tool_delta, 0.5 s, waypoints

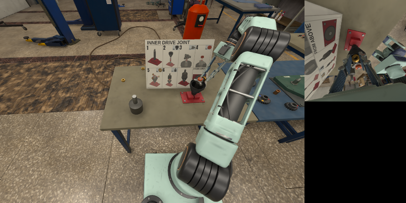R 327 428 518, -43 85 -29, 55 -1 -83, 28. Base. Head 0 53. Camera 589, 0 79 61, 100 0 0

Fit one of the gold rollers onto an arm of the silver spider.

R489500504500500500472 B500500500
